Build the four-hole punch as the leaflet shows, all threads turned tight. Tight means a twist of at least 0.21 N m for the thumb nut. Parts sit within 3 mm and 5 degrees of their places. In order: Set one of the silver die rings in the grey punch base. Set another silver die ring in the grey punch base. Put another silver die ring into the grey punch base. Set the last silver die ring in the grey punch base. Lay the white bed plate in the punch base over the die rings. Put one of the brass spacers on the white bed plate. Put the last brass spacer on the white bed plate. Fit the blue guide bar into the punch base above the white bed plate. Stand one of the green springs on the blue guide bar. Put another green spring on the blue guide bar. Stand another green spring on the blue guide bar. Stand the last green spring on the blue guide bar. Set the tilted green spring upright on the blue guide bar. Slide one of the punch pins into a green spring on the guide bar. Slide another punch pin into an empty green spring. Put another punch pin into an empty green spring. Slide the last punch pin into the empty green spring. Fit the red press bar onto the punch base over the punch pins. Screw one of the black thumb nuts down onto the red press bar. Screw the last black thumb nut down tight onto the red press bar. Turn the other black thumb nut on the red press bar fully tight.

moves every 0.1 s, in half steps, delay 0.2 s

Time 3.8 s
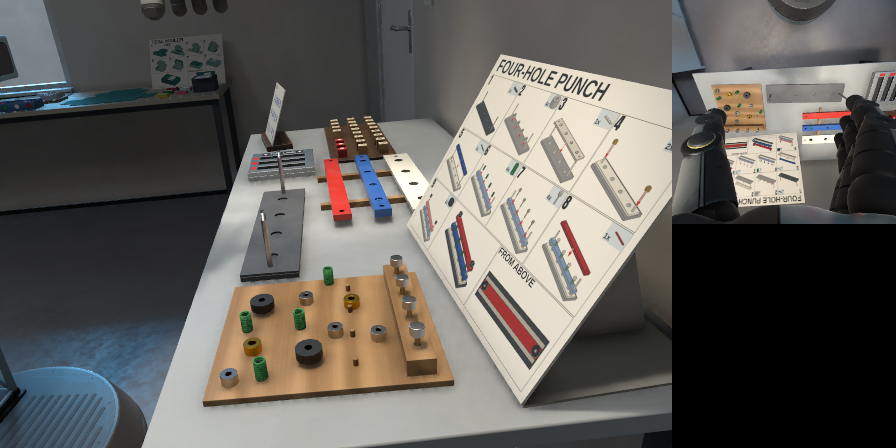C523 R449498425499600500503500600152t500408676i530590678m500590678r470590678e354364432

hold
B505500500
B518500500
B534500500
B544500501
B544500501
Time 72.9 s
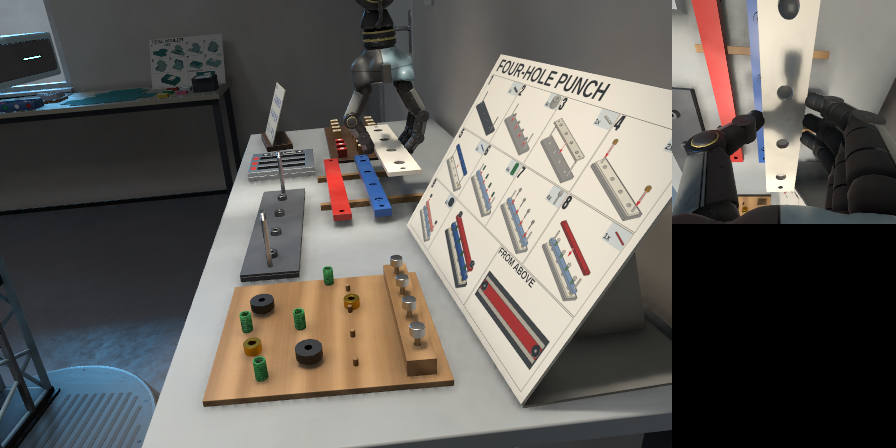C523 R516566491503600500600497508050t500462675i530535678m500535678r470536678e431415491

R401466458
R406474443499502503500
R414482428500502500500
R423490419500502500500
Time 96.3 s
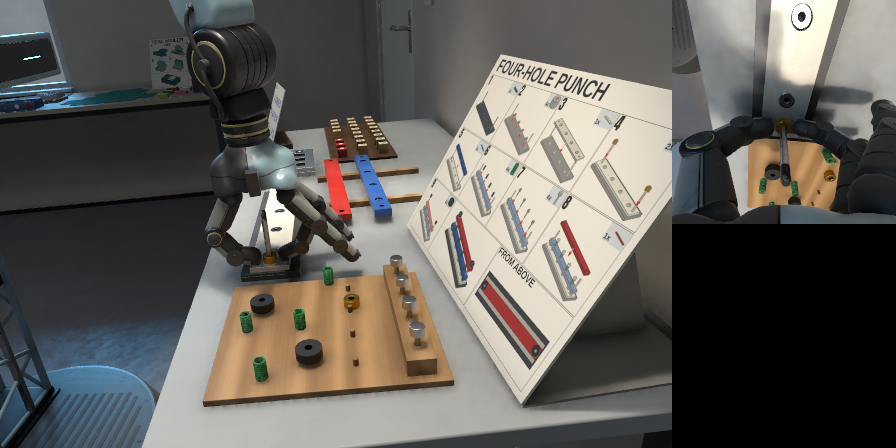C523 R469585411503600501599497514025t500474656i530615664m500523660r470615666e430407427

hold
Rm500499500
Rt500497503
Rt500500502i500510492r500510491
R497492499t500501501i500509493m500499499r500510492
R499476498i500504497m500498499r500506494
R500448500t500502499i500497503r500502498
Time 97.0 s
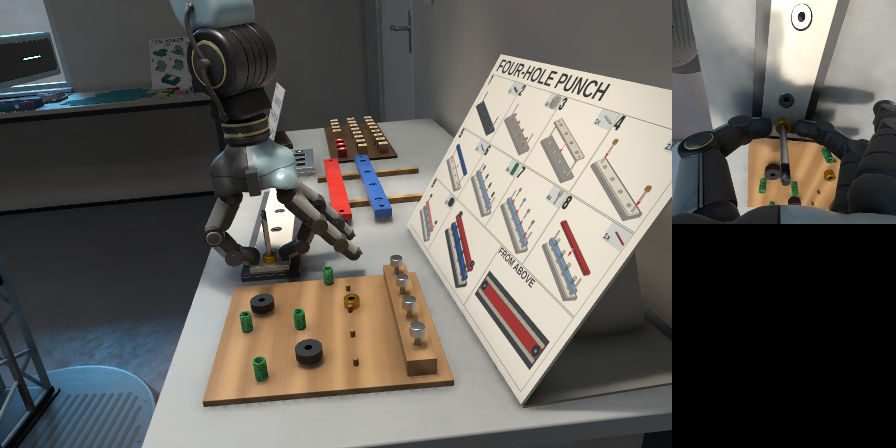C523 R469585411503600501599497515026t500473657i530620661m500522660r470618663e430407427

R500424500500498500500t500501500i500495505r500497502e464444529
R502406499500496500500i500503497m500501501r500503497
R504400499500492500500t500501500i500502498m500499500r500501499
R508396491501484502500i500505496m500501500r500504497
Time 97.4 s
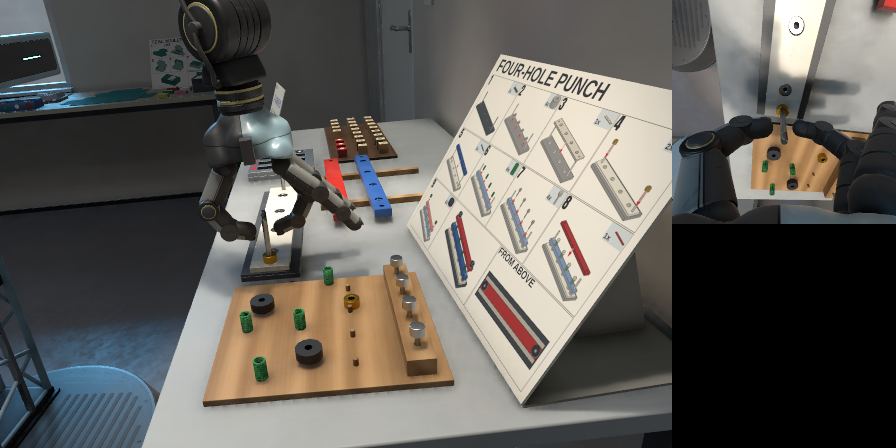C523 R469572411504600501599496516023t500474657i530620661m500521659r470620660e425399430

R514402485501472502500t500502500i500503497
R523428475500454500500i500505496m500501500
R533460467500438500500i500505496
R538500464500430500500
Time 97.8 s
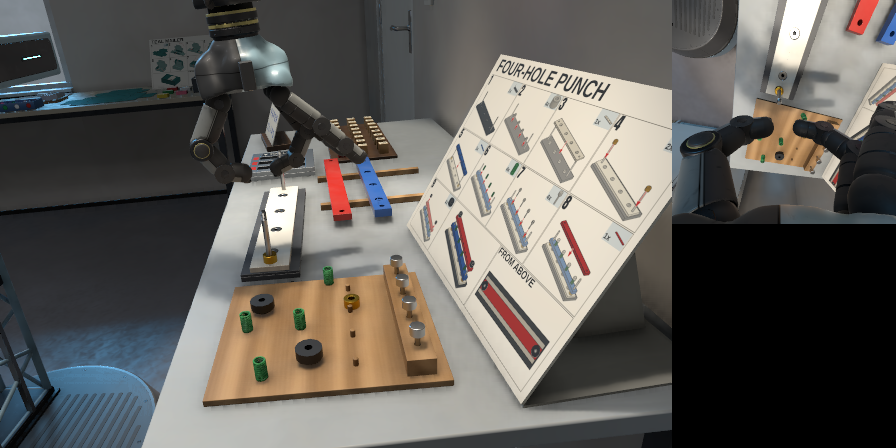C523 R472551408504600501595496531023t500475658i530620661m500521659r470625657e412386434

R538526464500428500500i500503497
R536540464500428500500
R538540464502428499500
R537542466502430499500
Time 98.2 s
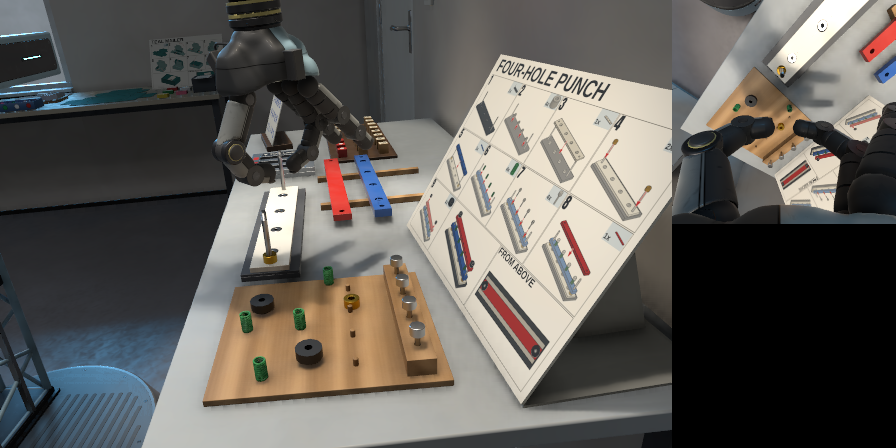C523 R480553400502600503561496579022t500476658i530624657m500522659r470625657e413391419

R536542464499430498500e521552444
R537540466499428498500e520554449
R537540466499428498500e518554447
R537540466499432498500e518556447
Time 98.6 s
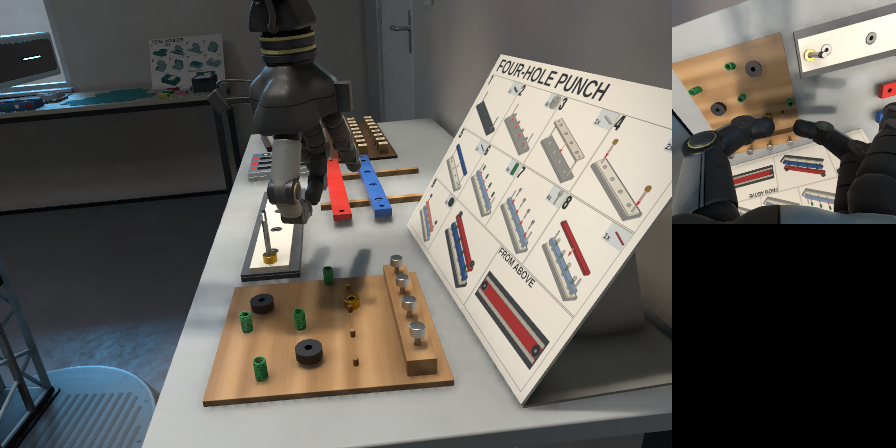C523 R488562393500600505511495599022t500476658i530624657m500522659r470625657e418402406

R535538467499436498500e515556452
R529538473499444498500e514552461
R523538480500456500500
R513540487500474500500
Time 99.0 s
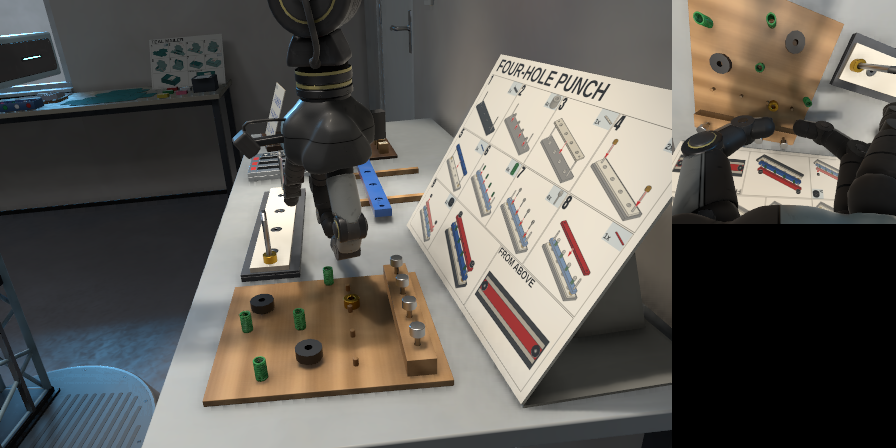C523 R495569386498600505468495594022t500476658i530624657m500522659r470625657e420412397

R505540496499490498500
R500530500
R500516500
R498508501
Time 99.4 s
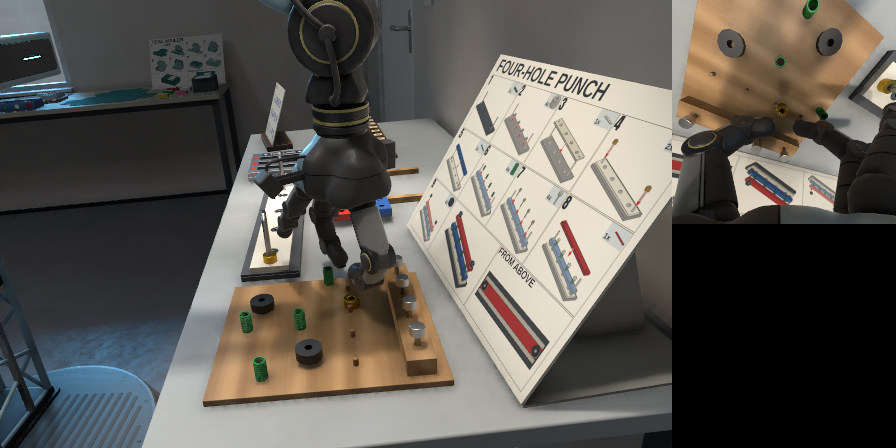C523 R497578384497600505452495588022t500476658i530624657m500522659r470625657e424422392

hold
hold
hold
hold
hold
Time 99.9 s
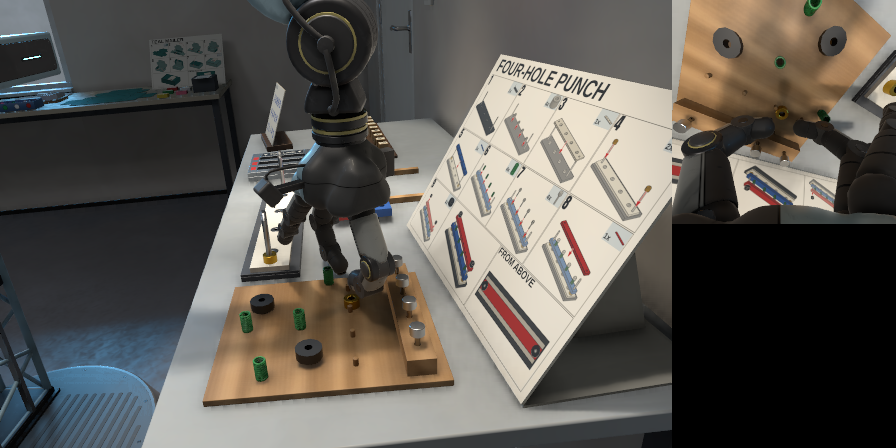C523 R497579384498600505452495588022t500476658i530624657m500522659r470625657e424422392

hold
R500510500
R500522500
R499530498
R499528498
R498522501
R498514501
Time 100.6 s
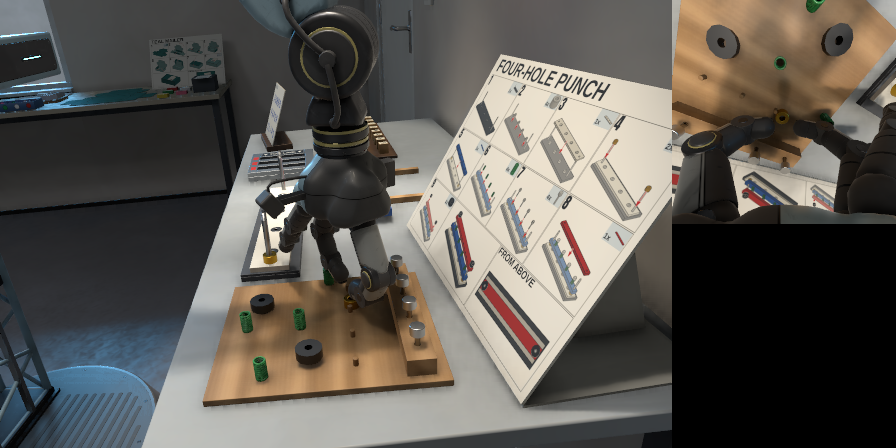C523 R497583384497600505452495588022t500476658i530624657m500522659r470625657e425425392

R500506500
hold
Rt500501500m500499500
Rt500505500m500496500
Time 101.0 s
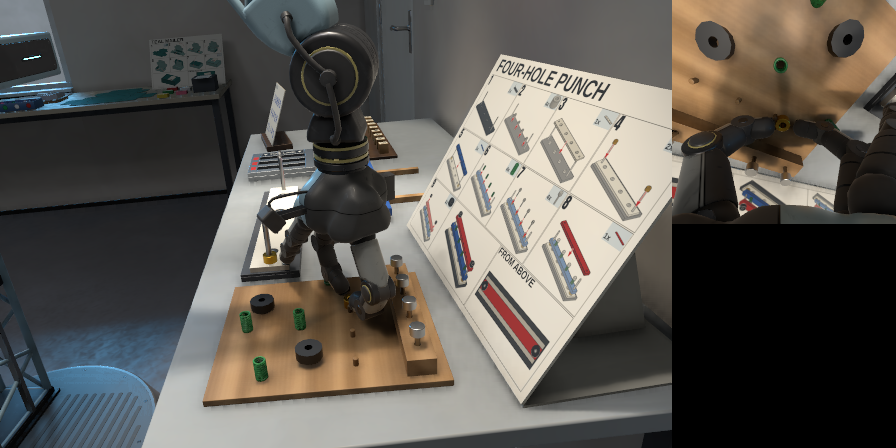C523 R497587384498600505452495588022t500476658i530624657m500522659r470625657e427427391

hold
Rt500499500m500496501
Rt500498500m500496501
Rt500500499m500499500
Rt500502499i500496503m500499499r500498502
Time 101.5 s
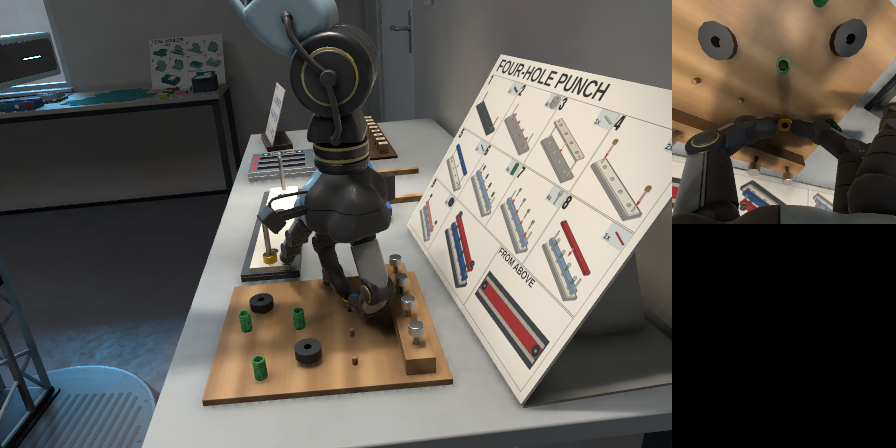C523 R497587384498600505452495588016t500479658i530624657m500518660r470625657e427427391

Ri500493506r500496504
Rt500503500i500493506m500498499r500494505
Ri500493505r500495504
Ri500492506r500496503
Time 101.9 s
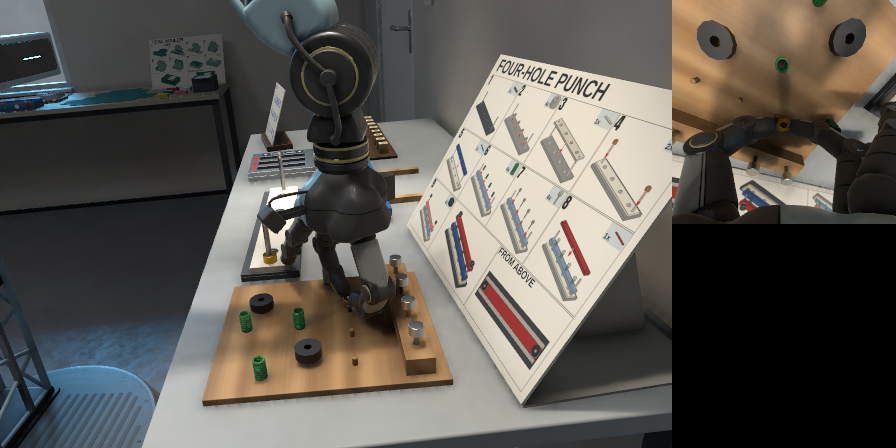C523 R497587384498600505452495588015t500478658i530621660m500517660r470623659e427427392

Rt500502499i500492505m500498499r500495503
Rt500502499i500494504r500495504
Ri500496503r500495504
Rr500496503
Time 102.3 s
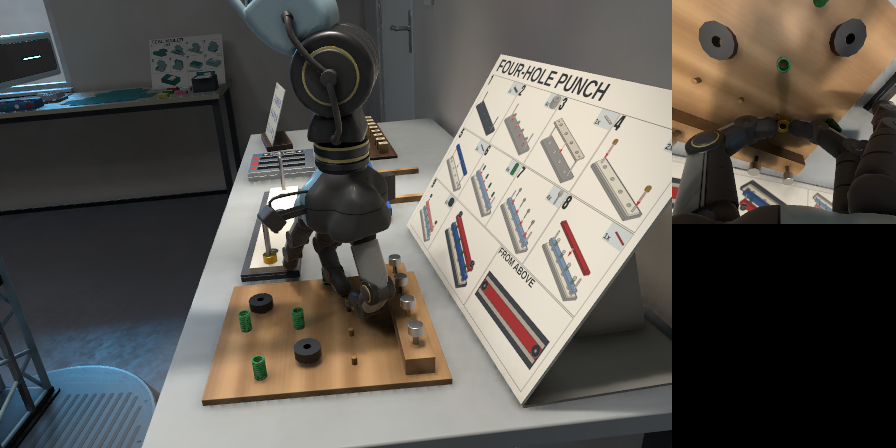C523 R497587384497600505452494588013t500480658i530614665m500516659r470616664e426428391

Rr500499501
Rt500502499m500498499
Rr500500499
Rr500502498
Rr500501499
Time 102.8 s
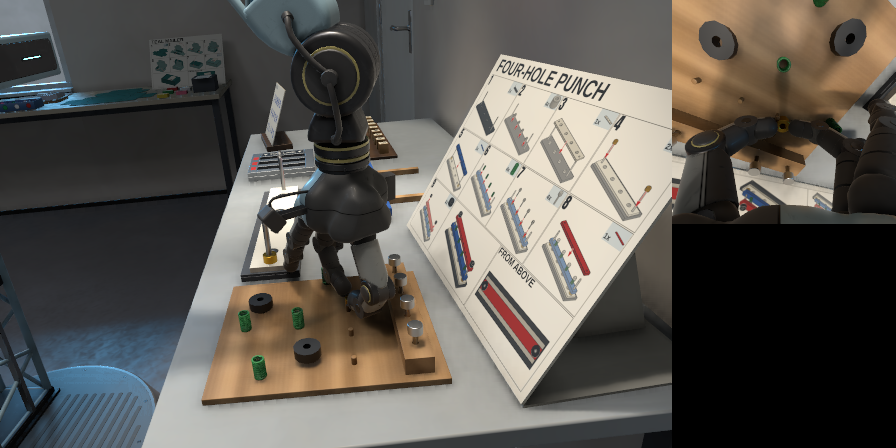C523 R497587384497600505452494588013t500480658i530613666m500516659r470613667e426428391

R500500500r500499501
R500498500
R500494500
R500492500
R500490500
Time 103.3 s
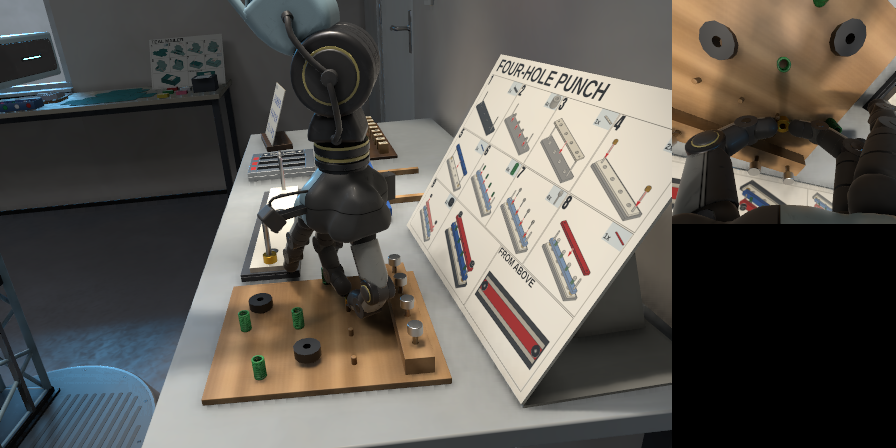C523 R497587384497600505452494588013t500480658i530612667m500516659r470612667e426427391

R500488500
R498478501
R498472501
R500474500
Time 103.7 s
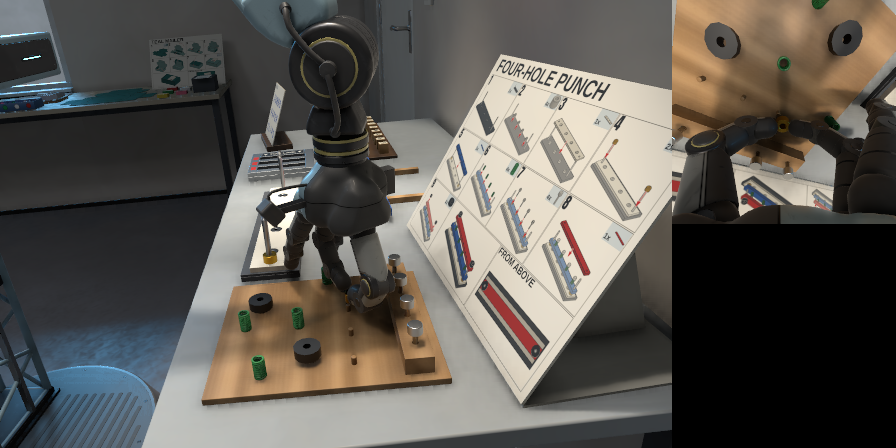C523 R497584384498600505452495588013t500480658i530611668m500516659r470611668e425425392

R502484499
R500492500
hold
hold
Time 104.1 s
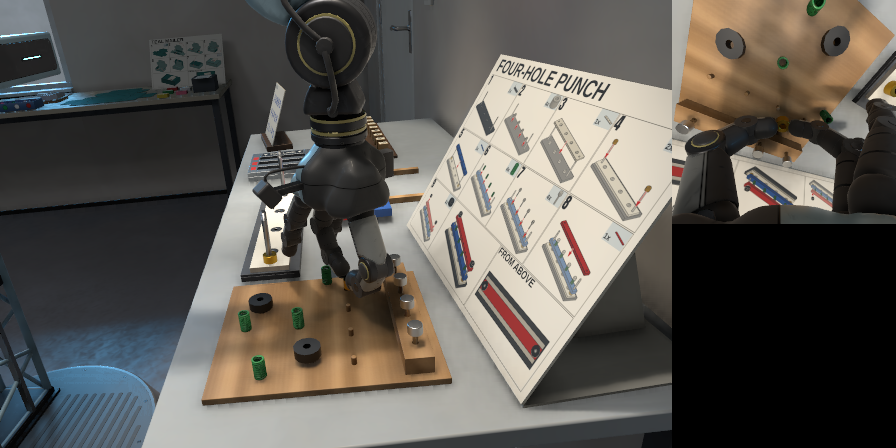C523 R497580384498600504452495588013t500480658i530611668m500516659r470611668e424422392

hold
R501488504
R500476513
R502470542500496500500
R501470571500492500500
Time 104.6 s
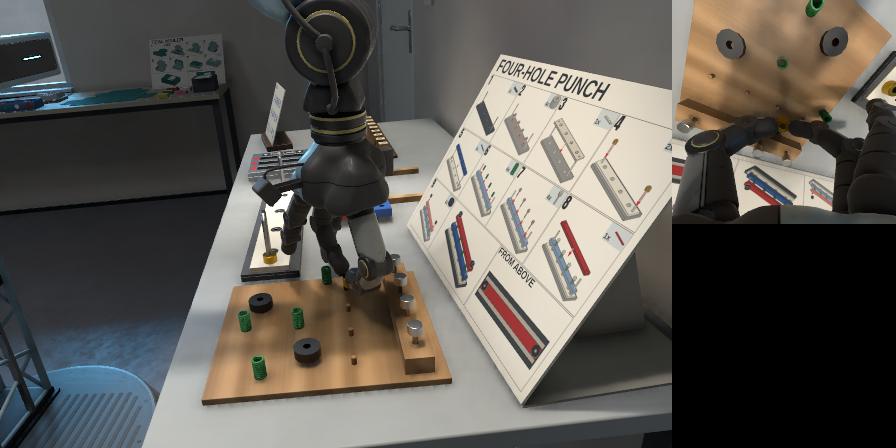C523 R497578384498600505452495588013t500480658i530611668m500516659r470611668e423420393

R501472595500488500500
R500472604501488502500
R501474608501488502500
R502474609500488500500
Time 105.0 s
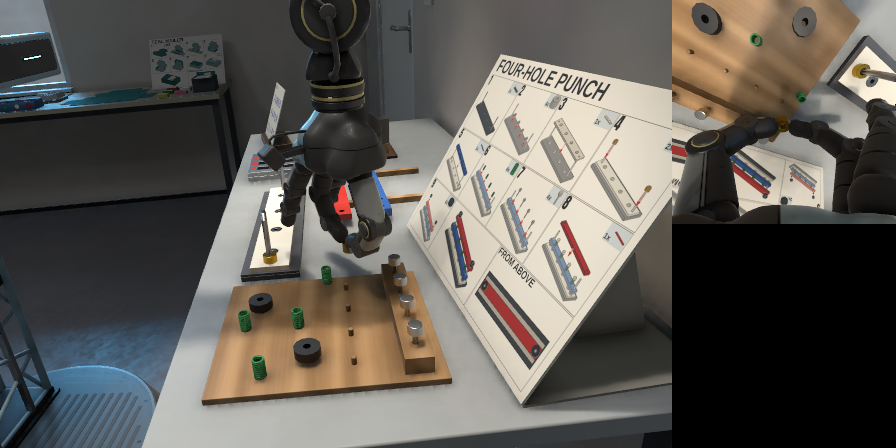C523 R497571401498600504447495584013t500480658i530611668m500516659r470611668e424413402

R495474609500488500500e508468565
R490472607500488500500
R483472605501488502500
R476472603501488502500
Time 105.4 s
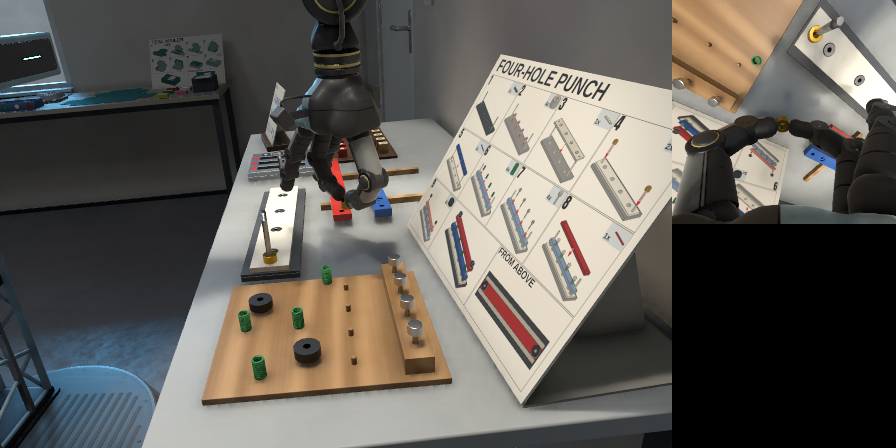C523 R497567421497600504440495580013t500480658i530611668m500516659r470611668e425408412

R469472601501488502500
R463472602502488499500
R455472598502488499500
R448472594501488502500
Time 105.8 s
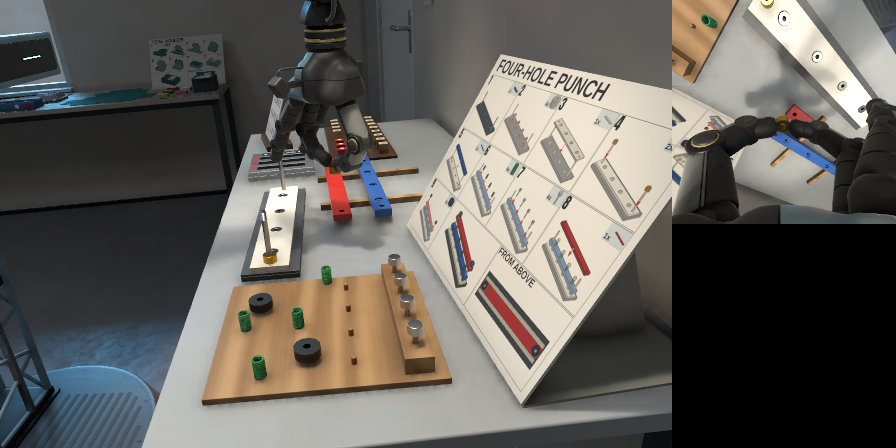C523 R492561443496600503433495574013t500480658i530611668m500516659r470611668e424401425

R443472592501488502500
R440474589501488502500
R441474586500488500500
R442476583500488500500
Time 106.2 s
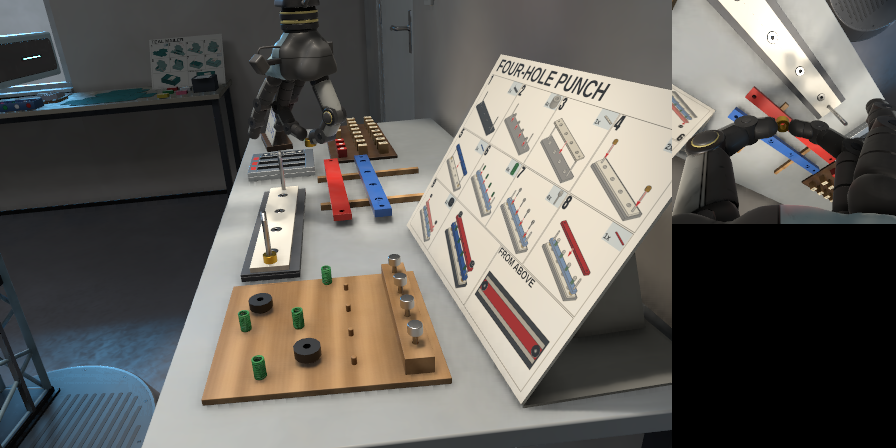C523 R479554467496600503426495567013t500480658i530611668m500516659r470611668e418390438

R448482575501490502500
R456490562501492502500
R473512539501494502500
R487530517
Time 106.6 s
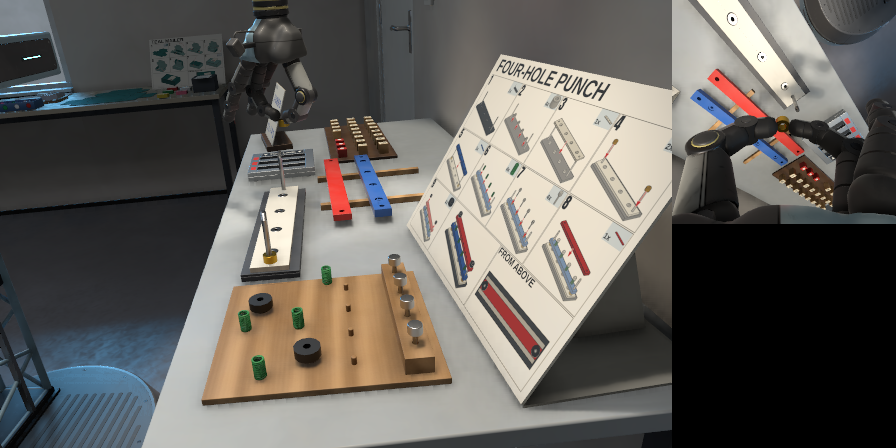C523 R469550482496600503421495562013t500480658i530611668m500516659r470611668e414386445

R499532503
R502520499
R500508500502500499500
R500502500
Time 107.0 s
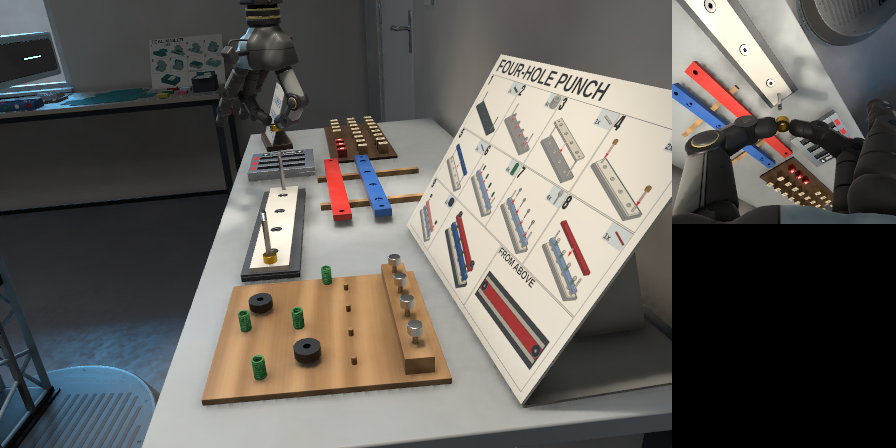C523 R465554487495600503420495560013t500480658i530611668m500516659r470611668e416387449

hold
hold
hold
hold
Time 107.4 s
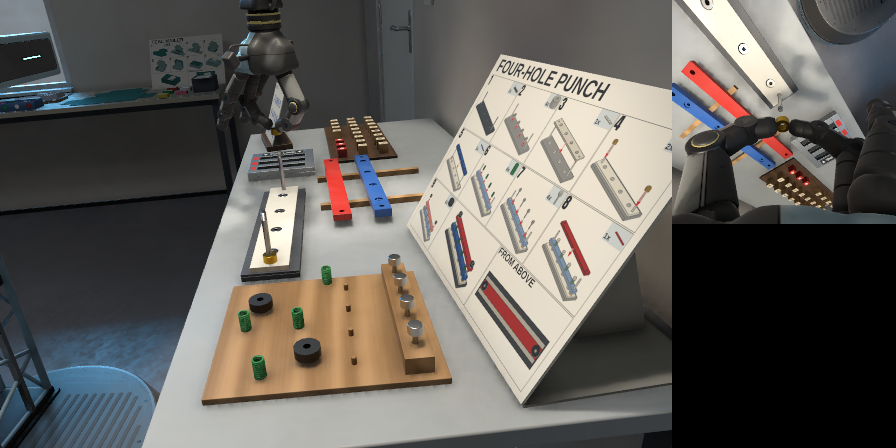C523 R465555487496600503420494560013t500480658i530611668m500516659r470611668e417388449

hold
R499510498
R499522498
R501528497e514514516
R501528497e514514516
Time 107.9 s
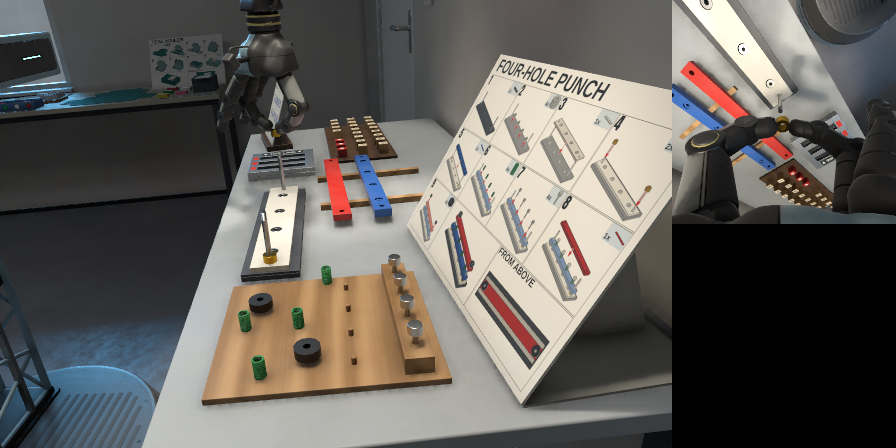C523 R465557487496600503420494560013t500480658i530611668m500516659r470611668e417389449

R499524498e513514508
R499518498e512512504
R502514499e508508504
R500514500e508508506
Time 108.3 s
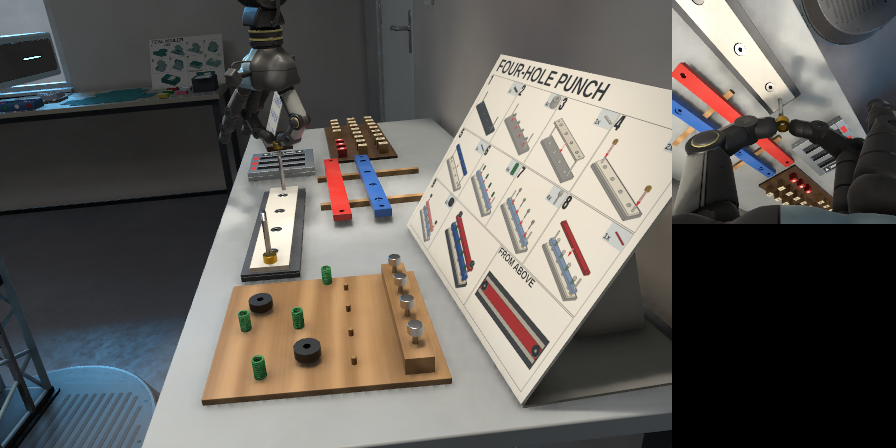C523 R465563486495600503420494560013t500480658i530611668m500516659r470611668e421393451

R500520500e510512505
R500526500e515516507
R500536500e520524510
R500544500e525530512
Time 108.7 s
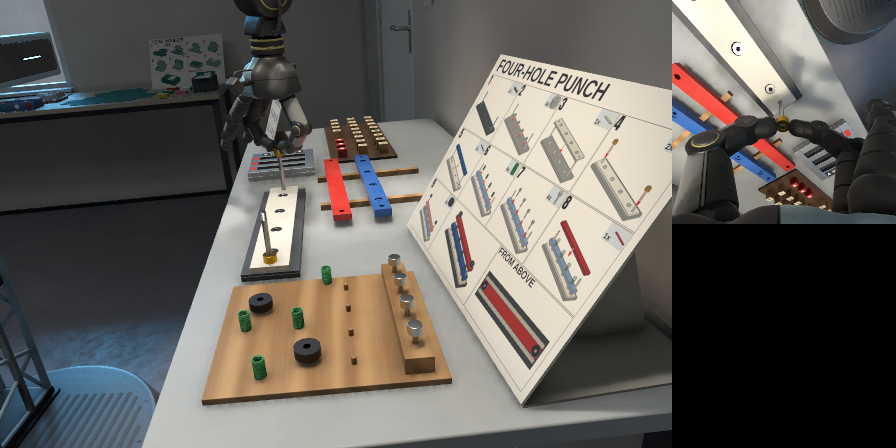C523 R465566486495600503420494560013t500480658i530611668m500516659r470611668e423394452

R498550501e528534514
R500546500499500498500e526532514
R500538500e520526514
R500530500
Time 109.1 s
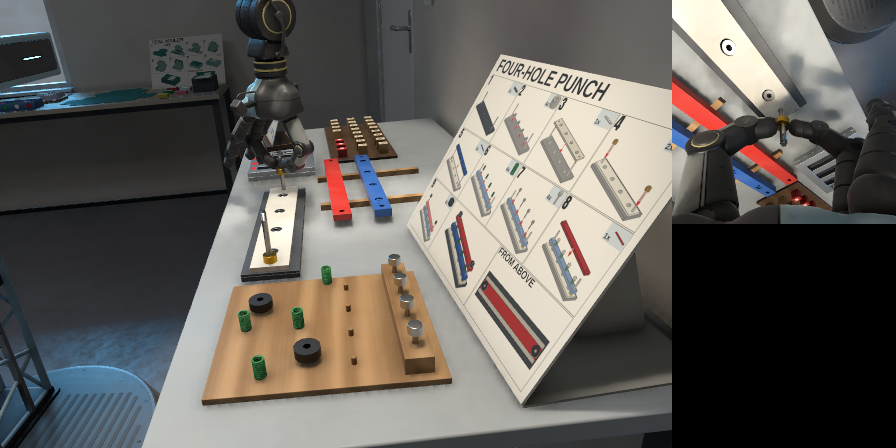C523 R465576486495600503420494560013t500480658i530611668m500516659r470611668e428401454

R500520500
R500512500
R500508500
R500508500
